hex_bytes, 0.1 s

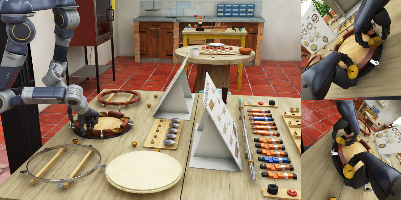R -294 627 1382, 0 100 0, 27 0 96, 45, tips 15 16 124, 24 76 126, 7 76 126, -10 43 56, -22 42 51. L -354 628 1506, 0 100 0, -100 0 -7, 46, tips 15 -16 124, 24 -76 125, 6 -77 125, -10 -42 56, -22 -42 50. Base. Camera 654, 0 33 94, 100 1 0

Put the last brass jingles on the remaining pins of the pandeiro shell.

7FA7FC7EB8008008006C78007DF8007FF8308018008318008027E38347F97ED8297F78067E68008008006A38008158008007D28008007CF7FF8027FA8287FA814829800800800
